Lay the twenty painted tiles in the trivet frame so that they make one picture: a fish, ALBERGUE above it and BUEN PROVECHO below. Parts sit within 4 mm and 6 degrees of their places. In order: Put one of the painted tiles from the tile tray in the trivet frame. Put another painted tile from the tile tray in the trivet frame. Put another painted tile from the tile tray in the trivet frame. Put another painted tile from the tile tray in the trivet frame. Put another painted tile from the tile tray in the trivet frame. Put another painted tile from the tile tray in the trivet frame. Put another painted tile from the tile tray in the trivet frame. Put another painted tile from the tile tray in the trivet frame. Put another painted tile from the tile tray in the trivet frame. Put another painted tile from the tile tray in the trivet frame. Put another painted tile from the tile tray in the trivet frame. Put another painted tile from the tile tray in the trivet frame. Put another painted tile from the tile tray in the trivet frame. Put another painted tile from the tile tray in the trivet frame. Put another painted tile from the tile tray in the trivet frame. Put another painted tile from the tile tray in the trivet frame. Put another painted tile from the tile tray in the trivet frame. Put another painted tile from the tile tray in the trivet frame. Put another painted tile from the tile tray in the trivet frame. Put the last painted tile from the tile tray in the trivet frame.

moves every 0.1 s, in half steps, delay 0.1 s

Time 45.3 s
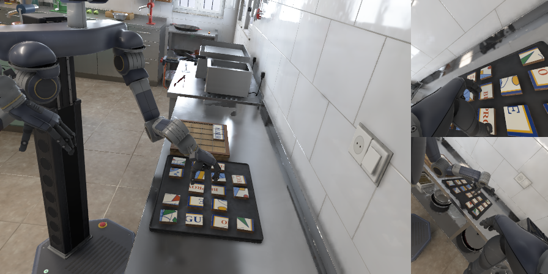C528 R408612425500600500596500527096t515488623i521606624m504606625r487607622l472604602e342624419 L518663474503600502406504466072t515497624i524410625m506410625r490460566l479461559e467643533

L484504398497530503500
L482510401497530503500
L484516411497528503500
L487520422499524503500
L492522444498518501500
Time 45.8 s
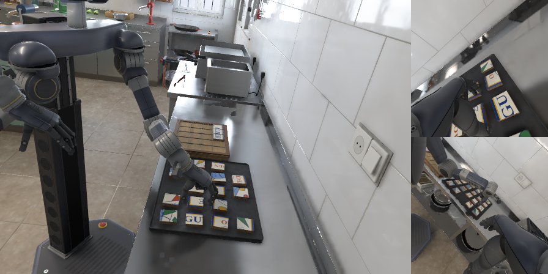C528 R408612425500600500596500527096t515488623i521606624m504606625r487607622l472604602e342624419 L513668446500600501400500493072t515497624i524410625m506410625r490460566l479461559e467634520

L494522462498512501500
L496516482498508501500
L498508494
hold
L499500503
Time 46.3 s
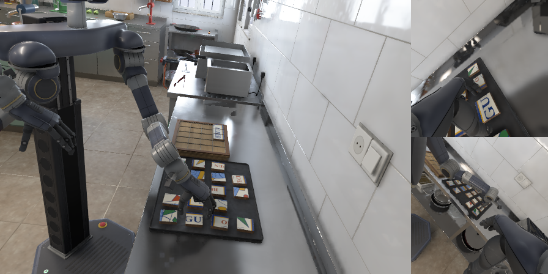C528 R408612425500600500596500527096t515488623i521606624m504606625r487607622l472604602e342624419 L513671442500600500400500498072t515497624i524410625m506410625r490460566l479461559e466633517

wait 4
L501498504
hold
hold
hold
L499508503t500494500i500506500m500505500
L499518504
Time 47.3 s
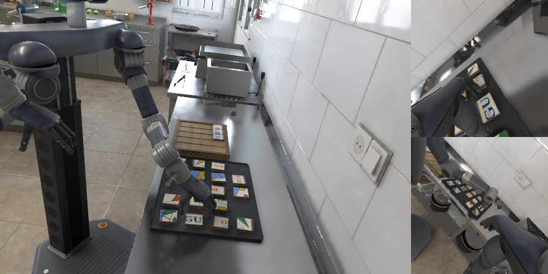C528 R408612425500600500596500527096t515488623i521606624m504606625r487607622l472604602e342624419 L513672442500600500400500498067t515495624i524413625m506412626r490460566l479461559e466633518

L499520504t500494500i500506500m500505500
L501514502t500495500i500506500m500505500
Lt500495500i500505500m500505500
Lt500495500i500505500m500505500
L499498503t500496500i500505500m500505500
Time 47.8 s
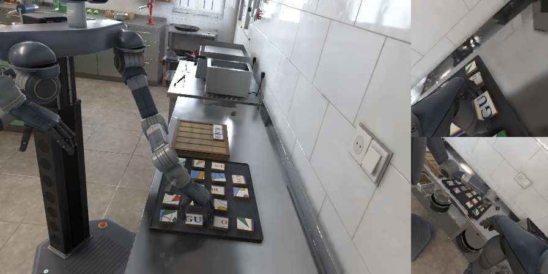C528 R408612425500600500596500527096t515488623i521606624m504606625r487607622l472604602e342624419 L513675442500600500400500498054t515488624i524420625m506419626r490460566l479461559e466634518

Lt500501500i499500500m500505500
Lt501497500i499501500m500501499
Lt501490500i499503500m500503499r500500498l500500499
Lt501484499i500507500m500505499r500500497l500500497
Lt501484498i500507499
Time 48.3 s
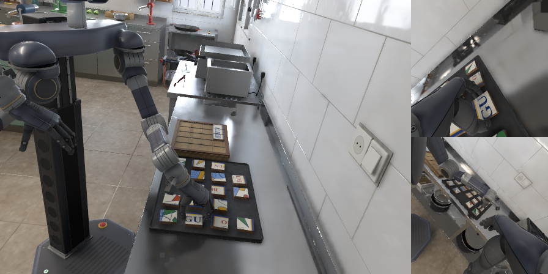C528 R408612425500600500596500527096t515488623i521606624m504606625r487607622l472604602e342624419 L513675442500600500400500498052t515487625i524420626m507420625r490460564l479461557e466634518

Li500509499m500508498r500500497
Li499509499r500500497l501499498
Lt500485498l501499498
L499488503r500500497l501499498
L499476504r500500497l500500498
L503462516498504501500e515500514
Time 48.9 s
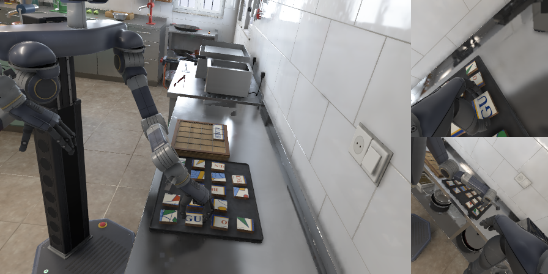C528 R408612425500600500596500527096t515488623i521606624m504606625r487607622l472604602e342624419 L513672443500600500400500498051t515487624i524421625m507421625r490460559l479460554e466634518

L505456530498510501500r500499497l500500498
L509458554500518500500
L512466574501524502500
L515476590501530504500t501485498m499507499r499499499l500499499
L516484600501532504500
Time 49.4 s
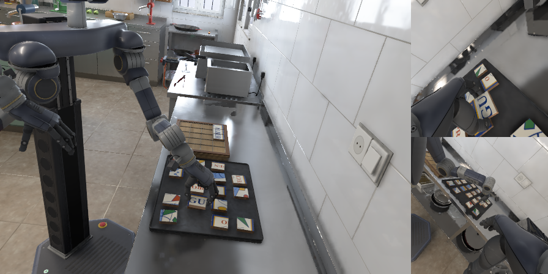C528 R408612425500600500596500527096t515488623i521606624m504606625r487607622l472604602e342624419 L516663458498600500401498517051t515487624i524421625m507421625r490459557l479460552e469641533

L517490604501534502500
L519496603501534502500r500498499l500499499
L519498603501534504500
L520498605503536503500
L519500603503536501500
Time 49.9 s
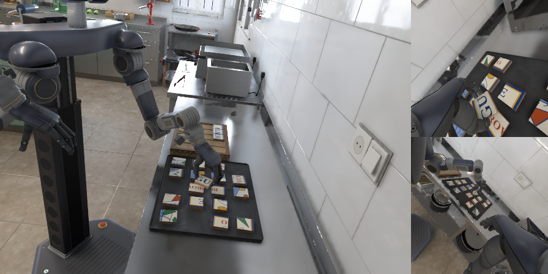C528 R408612425500600500596500527096t515488623i521606624m504606625r487607622l472604602e342624419 L522662489496600502414496550051t515487624i523421625m506421625r490457556l478458551e463651553

L517500604501534502500
L517500604501534504500
L517500604503536503500
L519500603504536501500e500498538
L519500603503536501500
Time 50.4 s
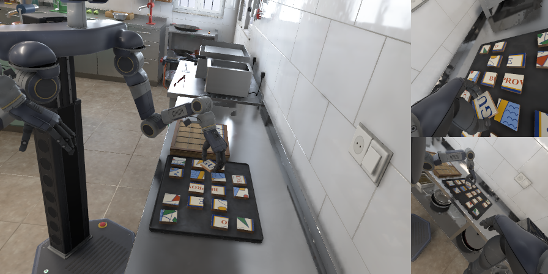C528 R408612425500600500596500527096t515488623i521606624m504606625r487607622l472604602e342624420 L527663517495600505434493575051t515487624i523421625m506421625r490457556l478458551e458653564

L517498604503534501500
L517498604503534501500
L519500603504536501500
L519500603504536501500
L517500604504534501500
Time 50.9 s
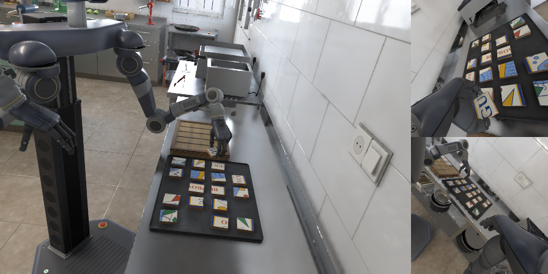C528 R408612425500600500596500527096t515488623i521606624m504606625r487607622l472604602e342624420 L532663545497600509462490592051t515487624i523421625m506421625r490457556l478458551e463650573

L517500604503534501500
L517504604503534501500
L516508600504534501500
L515514590504532501500
L513518578504528501500
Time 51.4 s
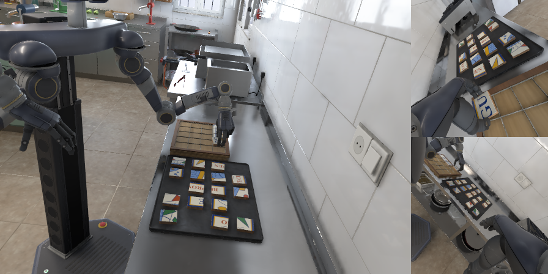C528 R408612425500600500596500527096t515488623i521606624m504606625r487607622l472604602e342624420 L536665569498599512490488599051t515487624i523421625m506421625r490457556l478458551e470643583

L508518558504520499500
L505516541502514499500
L503512522
L501506510
L499502503502502499500
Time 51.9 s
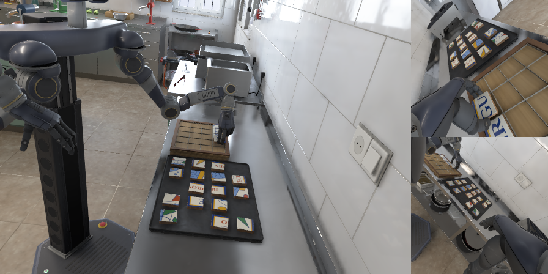C528 R408612425500600500596500527096t515488623i521606624m504606625r487607622l472604602e342624420 L538669579500599514501486599051t515487624i523421625m506421625r490457556l478458551e473640588

hold
hold
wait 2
L497500499
L497500497
hold
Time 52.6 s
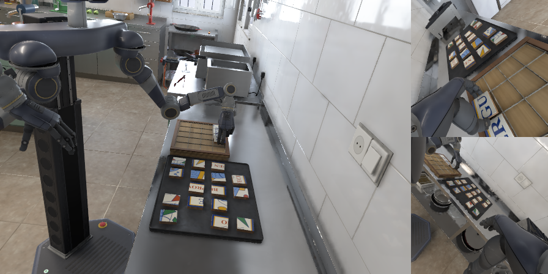C528 R408612425500600500596500527096t515488623i521606624m504606625r487607622l472604602e342624420 L538669579500599514502486599051t515487624i523421625m506421625r490457556l478458551e472640587

hold
hold
L496502501497498499500
L496508501497496499500
L496510501
L498510501
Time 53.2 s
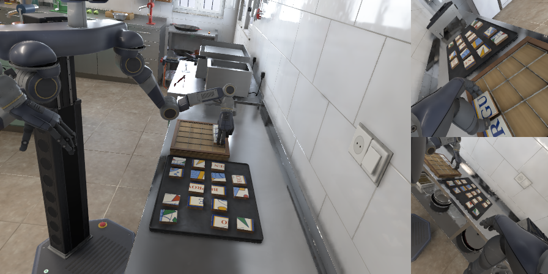C528 R408612425500600500596500527096t515488623i521606624m504606625r487607622l472604602e342624420 L538671579500599513500487599051t515487624i523421625m506421625r490457556l478458551e471641587

L498508501
L498506501
hold
hold
Lt501488499i499506499m500505499
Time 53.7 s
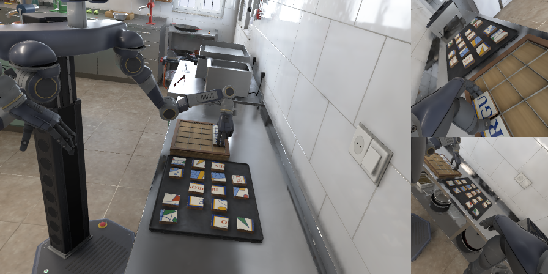C528 R408612425500600500596500527096t515488623i521606624m504606625r487607622l472604602e342624420 L538672579500599513500487599051t515487624i523421625m506421625r490457556l478458551e471641587

L498498501t500496500i500502500m500502500
Lt500501500i500499500m500499500
Lt500502500i500498500m500498500
L498490501t500503500i500497500m500497500
L497482499t500504500i500496500m500496500
L496474487t500508500i500491500m500491500r500502504l500502504
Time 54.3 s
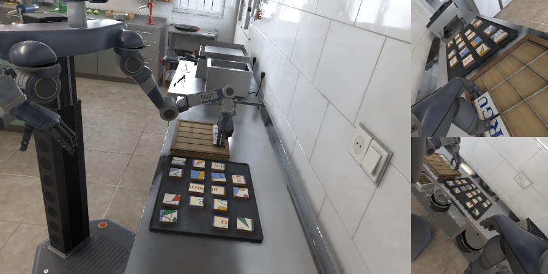C528 R408612425500600500596500527096t515488623i521606624m504606625r487607622l472604602e342624420 L538671579500599513500487599057t514490624i523418625m506418626r490457556l478458551e471641587

L493472471l500501503
L488472449497500499500r500502507l501502506
L481476430r500500504l500500503
L478482414498500501500r500500504l500500503
L477488404496500501500r500500502l500500502
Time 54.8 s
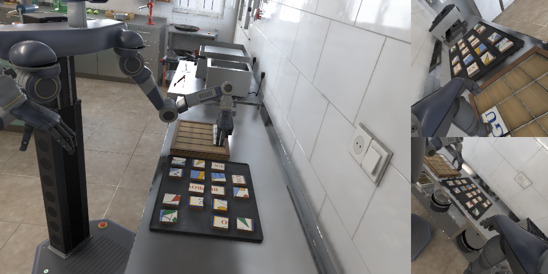C528 R408612425500600500596500527096t515488623i521606624m504606625r487607622l472604602e342624420 L534664563501599512500488599072t514497624i523410625m506410625r490459563l478460557e471644581

L477494398r500500502e491516471
L477498398496500499500t501499500r500500502
L475498399494502500500l501500501
L475500399r500501501
L477500398496500499500
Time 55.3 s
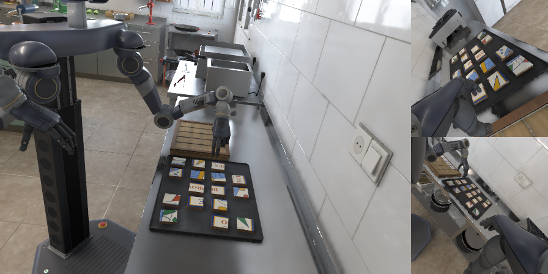C528 R408612425500600500596500527096t515488623i521606624m504606625r487607622l472604602e342624419 L528663535501600509501491600072t515497624i523410625m506410625r490459566l479460559e468647573

L477500398l500501501
L475498399496500499500
L476500401496500501500
L478500400496500501500
L478498400496500499500
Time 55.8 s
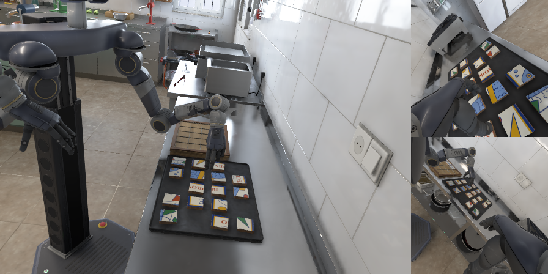C528 R408612425500600500596500527096t515488623i521606624m504606625r487607622l472604602e342624419 L523663509500600506500494600072t515497624i523410625m506410625r490460566l479461559e469648564

L476498401494500500500
L476500401
L478504400496500499500
L479510402495500497500
L479518410496500499500
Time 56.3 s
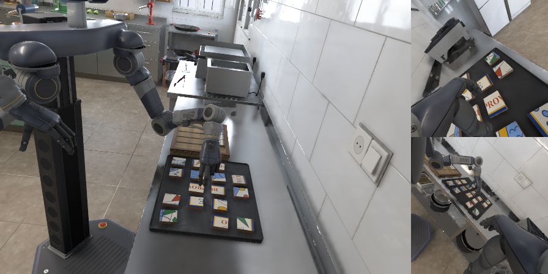C528 R408612425500600500596500527096t515488623i521606624m504606625r487607622l472604602e342624419 L517664481500600503501497600072t515497624i523410625m506410625r490460566l479461560e472646553

L482522424496500499500
L486524446
L490522463
L496516480
L498508494
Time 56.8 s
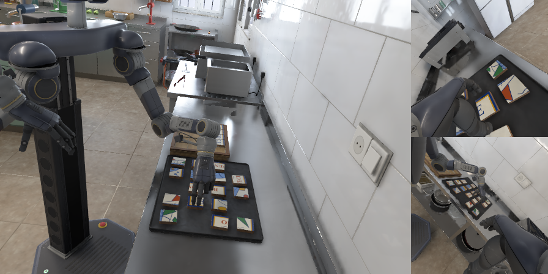C528 R408612425500600500596500527096t515488623i521606624m504606625r487607622l472604602e342624419 L513671464500600501501499600072t515497624i523410625m506410625r490460566l479461560e472644547

L498502501
L499500503
hold
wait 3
L499498504
hold
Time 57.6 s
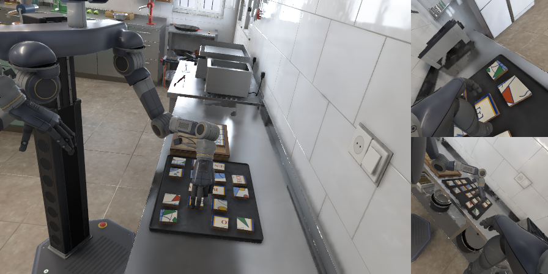C528 R408612425500600500596500527096t515488623i521606624m504606625r487607622l472604602e342624419 L513671464501600501501499600072t515497624i523410625m506410625r490460566l479461560e472645547

hold
hold
L501510504498502501500t500495500i500505500m500505500
L503520503
L503520503498500501500t500495500m500505500
L501514502t500495500i500505500m500505500
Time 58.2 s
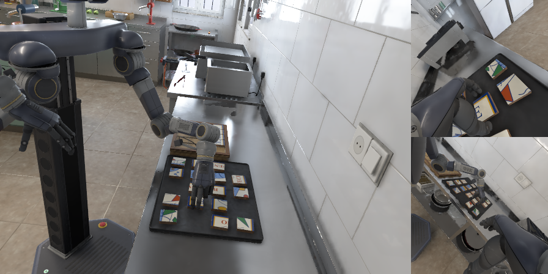C528 R408612425500600500596500527096t515488623i521606624m504606625r487607622l472604602e342624419 L513674464500600500501500600064t515493624i523414625m506414625r490460566l479461560e471645548

Lt500495500i500505500m500505500
Lt500495500i500505500m500505500
Lt500496500i500505500m500505500
Lt500501500i500505500m500505500
Lt500496500i500501500m500502499
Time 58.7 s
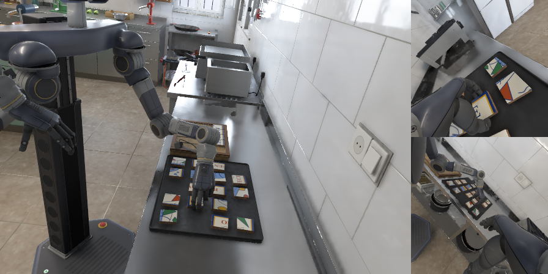C528 R408612425500600500596500527096t515488623i521606624m504606625r487607622l472604602e342624419 L513675464500600500501500600053t515488624i523420626m506420626r490460566l479461560e471645548

Lt500490499i500502500m500503499r500499498l500500498
Lt501483498i500504499m500504498r500500497l501500497
Li500506499m500506498
Lt501485498i500508499m500508498r500500497l501499497
Lm500509499r500500497
